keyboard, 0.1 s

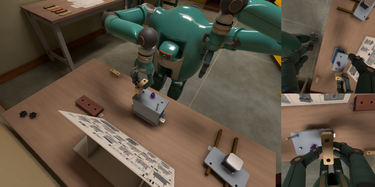R 31 472 467, -4 100 0, -82 -3 57, 21, tips 0 -20 145, 12 18 147, -12 18 146. L 285 350 475, 0 100 0, -37 0 -93, 107, tips 0 63 145, 12 -62 146, -12 -62 146. Base. Camera 682, 4 75 66, 100 -6 0

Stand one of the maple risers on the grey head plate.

R> f2 x15
